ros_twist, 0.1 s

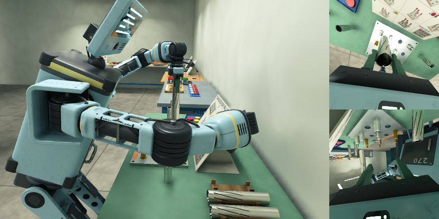R 504 -116 215, -57 73 -39, -74 -66 -15, 65. L 467 210 313, 0 1 -100, 3 -100 -1, 41. Base. Camera 277 -885 542, 11 95 -29, 99 -11 2

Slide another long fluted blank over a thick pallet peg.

right_twist: {linear: {x: 0.095, y: -0.177, z: -0.034}, angular: {x: -0.32, y: -0.53, z: 0.26}}
right_gripper: {position: 0.057}
left_twist: {linear: {x: 0.038, y: 0.080, z: -0.054}, angular: {x: 0.00, y: 0.00, z: 0.00}}
left_gripper: {position: 0.001}
cmd_vel: {linear: {x: 0.000, y: 0.000}, angular: {z: 0.00}}
